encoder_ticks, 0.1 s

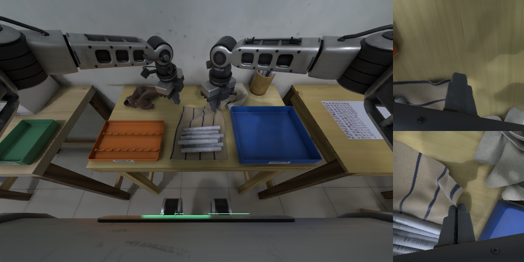R joints 87 22 -99 85 88 -80 32, 479 -73 58, 0 0 -100, 52 -85 0, 2. L joints 90 23 -105 78 -87 67 119, 526 82 50, 9 -11 -99, 90 -43 12, 0. Torso joints 329. Base. Head 0 56. Camera 111 0 440, 56 0 -83, 0 -100 0
3042,2302,925,3016,3053,1137,2408,2,3075,2310,850,2939,1057,2813,3405,0,329,0,0,2048,2047,2687

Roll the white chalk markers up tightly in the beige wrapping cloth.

3045,2301,927,3030,3053,1133,2423,0,3075,2311,850,2940,1056,2813,3405,0,329,0,0,2048,2046,2685
